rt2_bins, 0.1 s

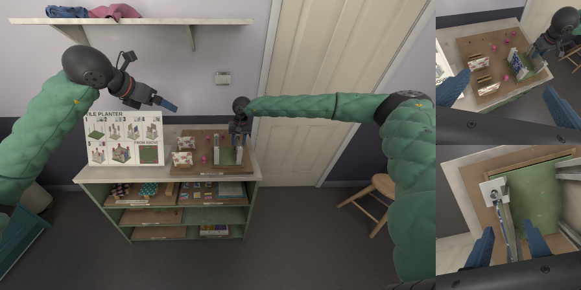R 774 -252 128, 0 0 -100, 18 98 0, 44. L 676 76 411, 53 -53 -66, -69 -72 2, 110. Base. Camera 150 -18 622, 78 -15 -61, -19 -98 0

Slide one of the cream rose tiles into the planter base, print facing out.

0 128 128 133 128 128 128 153 128 128 128 128 128 128 0 128 128 128
